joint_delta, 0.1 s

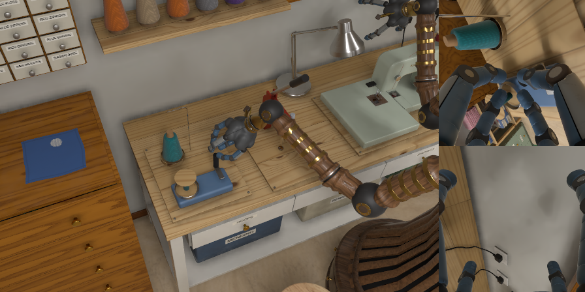R joints 28 4 28 139 3 -90 36, 424 -703 329, 50 -61 -61, -21 -77 60, 195, tips 0 -110 179, 109 0 179, 0 109 179, -109 0 179. L joints 3 24 -22 91 -11 -79 75, 852 141 162, 63 13 -77, -38 -81 -45, 29, tips 0 25 179, 25 0 179, 0 -24 179, -25 0 179. Torso joints 448. Camera 456 1103 1358, 25 -61 -75, -93 -37 0

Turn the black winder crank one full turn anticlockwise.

Rt500500500i500500500r500500500 L499493500484496522505501i500500500m500500500r500500500
